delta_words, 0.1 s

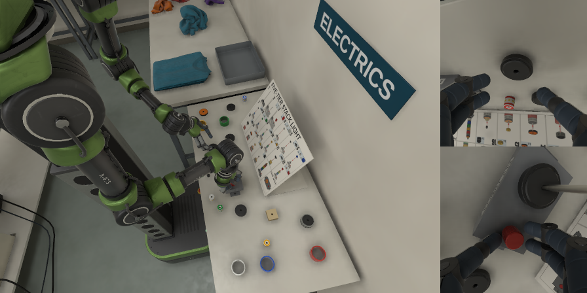R -31 890 413, 19 95 22, 63 -30 72, 26, tips 0 -23 145, 12 21 147, -12 21 147. L -138 886 630, 48 87 -13, 11 8 99, 55, tips 0 36 146, 12 -35 146, -12 -35 146. Base. Camera 947, -8 83 56, 100 9 0

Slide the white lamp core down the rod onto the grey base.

R near 1 ccw 31 open 1t500500500i500500500m500501500 L right 0 open 1t500500500i500501500m500501500
